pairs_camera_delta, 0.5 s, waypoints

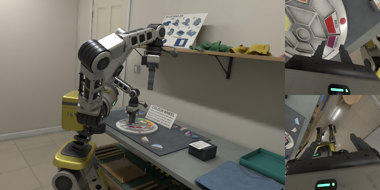R 32 -42 941, -9 97 20, -3 20 -98, 110. L -74 192 1617, -9 97 20, -35 16 -92, 46. Base. Camera 598, 9 -97 -20

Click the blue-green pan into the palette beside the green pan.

R: position x=+0 y=+0 z=+0 | L: position x=+8 y=-78 z=-16 | base forward=+0 left=+0 turn_left=+0.0
